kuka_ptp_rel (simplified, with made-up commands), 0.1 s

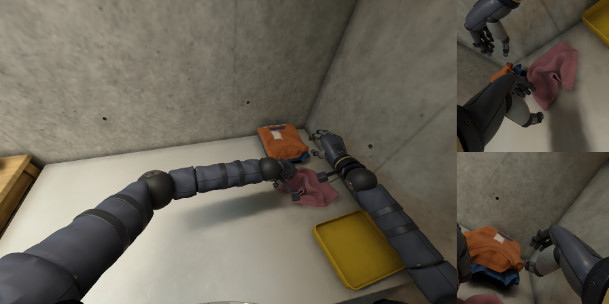R joints 2 43 -9 102 22 -15 21, 608 -334 162, 69 11 -72, 71 11 70, 34, tips 15 23 124, 21 71 126, 4 71 125, -12 72 122, -28 74 110. L joints 57 -5 -87 71 32 -48 29, 508 -217 59, 14 -3 -99, -56 82 -10, 51, tips 14 -14 124, 22 -80 125, 3 -80 126, -13 -80 122, -27 -81 110. Torso joints 738. Base. Head 0 49. Camera 128 0 667, 66 0 -75, 0 -100 0

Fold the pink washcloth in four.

R: PTP_REL {A1 0.00, A2 0.03, A3 0.03, A4 0.06, A5 0.01, A6 -0.06, A7 0.02}
R: GRIP(34.0)
L: PTP_REL {A1 0.03, A2 -0.79, A3 0.27, A4 -1.01, A5 0.40, A6 -0.15, A7 0.01}
L: GRIP(50.7)
